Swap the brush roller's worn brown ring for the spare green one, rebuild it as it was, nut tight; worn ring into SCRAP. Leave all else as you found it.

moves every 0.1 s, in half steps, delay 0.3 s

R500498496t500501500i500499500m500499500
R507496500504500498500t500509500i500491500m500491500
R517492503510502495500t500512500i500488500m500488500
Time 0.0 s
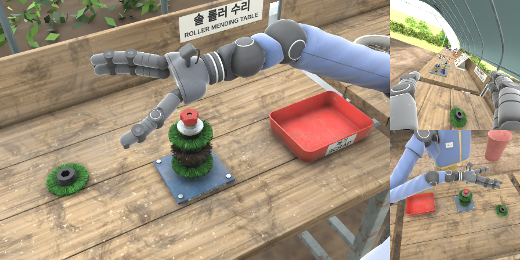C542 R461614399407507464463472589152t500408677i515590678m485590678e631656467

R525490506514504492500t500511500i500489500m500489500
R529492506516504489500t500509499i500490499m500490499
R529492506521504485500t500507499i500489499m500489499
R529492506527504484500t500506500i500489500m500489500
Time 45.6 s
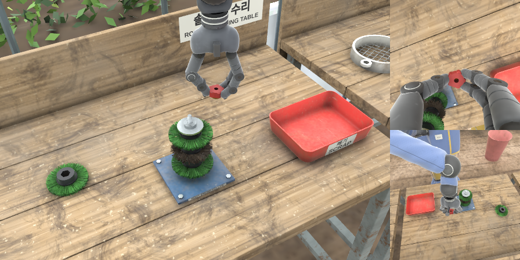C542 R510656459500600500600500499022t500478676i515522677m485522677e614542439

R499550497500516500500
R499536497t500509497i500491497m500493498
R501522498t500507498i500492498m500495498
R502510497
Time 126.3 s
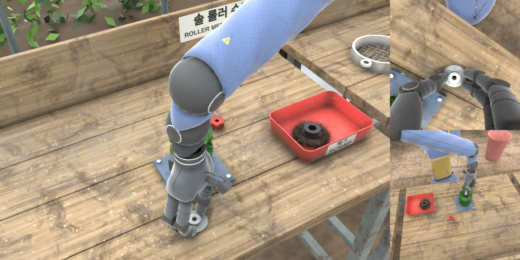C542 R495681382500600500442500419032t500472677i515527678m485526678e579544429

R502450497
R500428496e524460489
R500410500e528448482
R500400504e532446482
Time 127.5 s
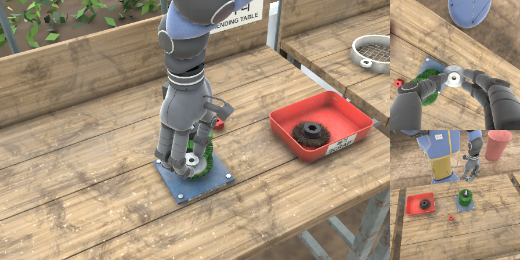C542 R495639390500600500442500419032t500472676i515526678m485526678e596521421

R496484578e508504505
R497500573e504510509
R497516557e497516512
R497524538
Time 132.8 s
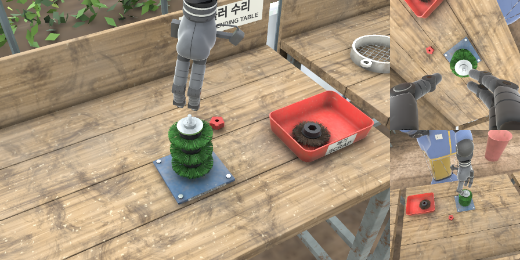C542 R497628427488599510484508402058t500459676i515540678m485540678e612516422

R524508548535426496500e553540536
R521512546536426492500e543530525
R519516545535426486500e535516512
R518522539533426481500e522508507
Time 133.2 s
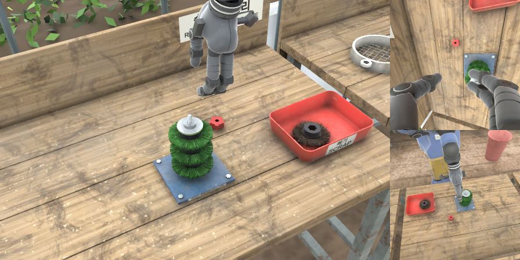C542 R502628440475594523539532414058t500459676i515540678m485540678e627518427

R519530538531426477500e513506506
R516536536529426473500e504508505
R513542532527426472500e500518512
R510550525526426474500e507554538
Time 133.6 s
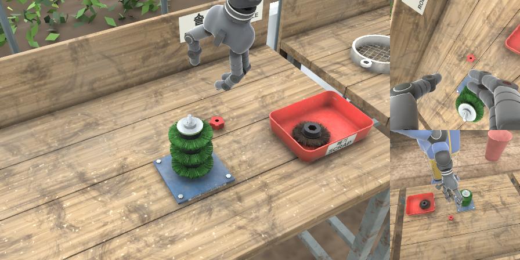C542 R507633450470591530582540459058t500459676i515540678m485540678e635522430

R511556521526426474500e511582554
R509566515526426474500e510602560
R505568510525430475500e505598553
R502566504521440478500e498574537
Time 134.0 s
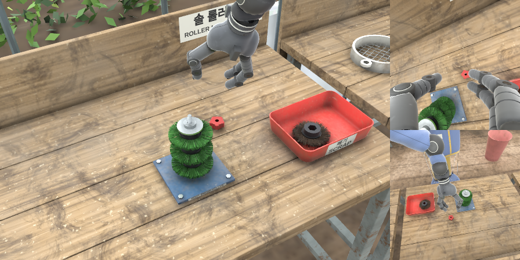C542 R509644457471591531595524518058t500459676i515540678m485540678e636527433

R499558497516452482500e495566530
R499546497512466489500
R501532498509480494500
R502516497504490498500
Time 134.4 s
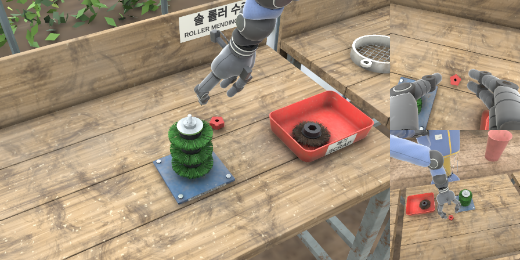C542 R510659460472591532576501565058t500459676i515540678m485540678e636545443

R499504497
R499498497
hold
hold
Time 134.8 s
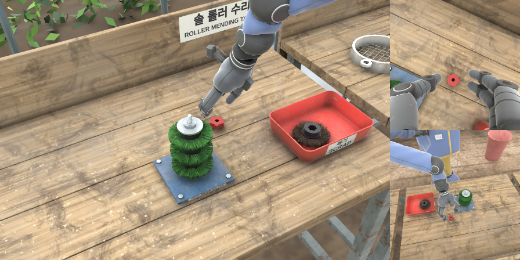C542 R511666460471590532566494575058t500459676i515540678m485540678e636551446

R499508497493500493500t500503500i500496500m500496500
R498520499483500485500t500502500i500499500m500499500
R496524500479500480500t500506499i500495499m500495499
R497520501476500478500t500501500i500499500m500499500
R498518499476502478500t500506500i500495500m500495500
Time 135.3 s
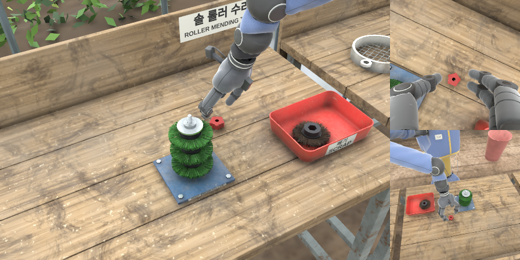C542 R511668459475592528566495575056t500460676i515538678m485538678e635552446

R498520499476502478500t500500501i500499501m500499501
R498524499479500480500t500504500i500497500m500497500
R497526498482500484500t500498500i500501500m500501500
R498526499489500491500i500501500m500501500
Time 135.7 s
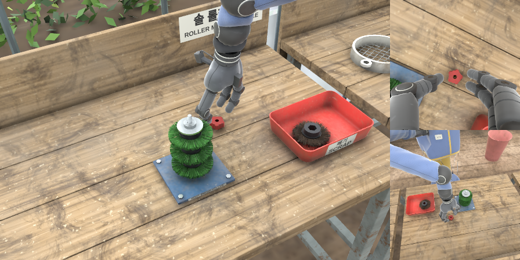C542 R511673460490599511566498575048t500464676i515535678m485535678e624553446

R498520499498500496500
R502512497
hold
R501498498
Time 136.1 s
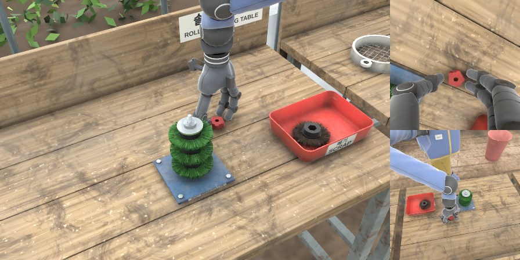C542 R510680460500600500566500575049t500464676i515535678m485535678e614557446

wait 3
R499496497t500507500i500492500m500492500
Rt500511500i500488500m500488500
Rt500511500i500488500
Rt500511500i500488500m500488500
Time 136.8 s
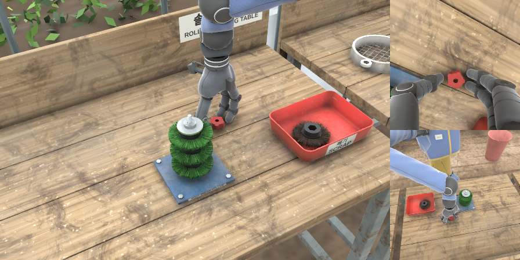C542 R511681460500600500566500575050t500463676i515535678m485535678e613558446

Rt500511500i500489500m500489500
Rt500501500i500499500m500499500
Rt500505497i500496498m500497498
Rt500511495i500492496m500494496
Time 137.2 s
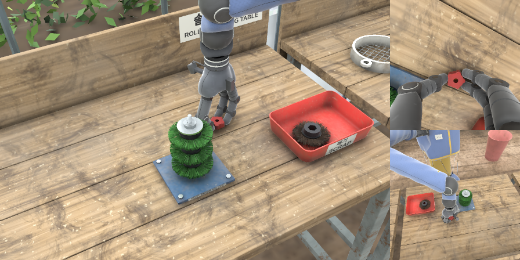C542 R510681460500600500566500575027t500474676i515523678m485523678e613558446

Rt500512495i500491496m500492496
Rt500513496i500489496m500490497
hold
hold
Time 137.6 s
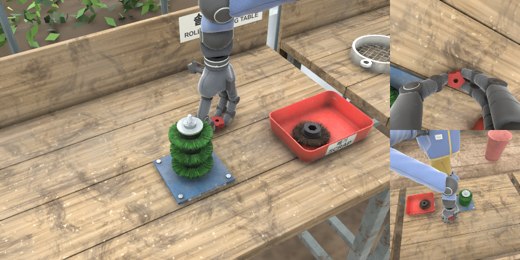C542 R510681460500600500566500575024t500476676i515522678m485522678e613558446

R499480497
R499462497e500480493
R500440496500496500500
R500420493500490500500
